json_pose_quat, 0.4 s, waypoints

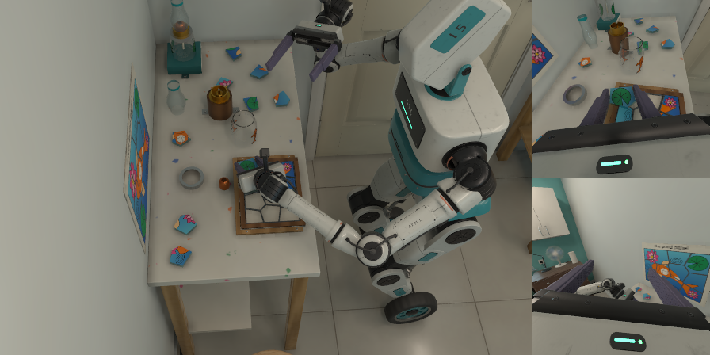R 451 -116 1237, 68 73 -7, 69 -66 -31, 128. L 578 -75 890, 15 -77 -62, -98 -19 0, 56. Base. Camera 737 962 2433, -11 -53 -84, -98 18 2
{"right": {"position": [0.451, -0.116, 1.237], "rotation": [0.367, -0.707, -0.186, -0.574], "gripper": 0.128}, "left": {"position": [0.578, -0.075, 0.890], "rotation": [0.278, 0.695, -0.570, 0.338], "gripper": 0.056}, "base": [0.000, 0.000, 0.000]}

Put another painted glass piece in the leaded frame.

{"right": {"position": [0.451, -0.115, 1.237]}, "left": {"position": [0.560, -0.098, 0.862], "rotation": [0.315, 0.626, -0.645, 0.304], "gripper": 0.046}}
